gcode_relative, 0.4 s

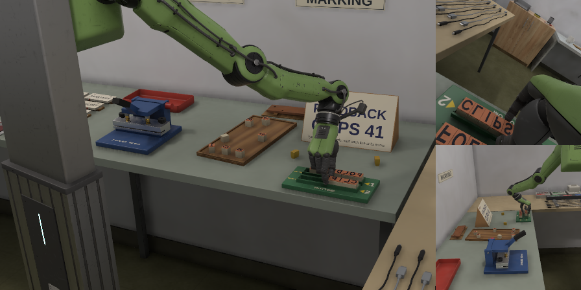R 402 -477 42, 2 -7 -100, -99 -17 -1, 14, tips 15 26 125, 15 65 126, 7 45 64, -10 42 56. Base. Camera -899 -1236 813, 69 60 -41, 64 -77 -6

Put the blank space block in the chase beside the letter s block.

G91 G1 X-0.1 Y-0.4 Z7.8 A-0.4 B0.3 C0.0 S16.3
M100 (thumb) -0.1 0.1 0.0
M100 (index) -0.1 3.9 0.1
M100 (middle) 0.2 -2.2 6.8
M100 (ring) 0.0 -2.2 8.3
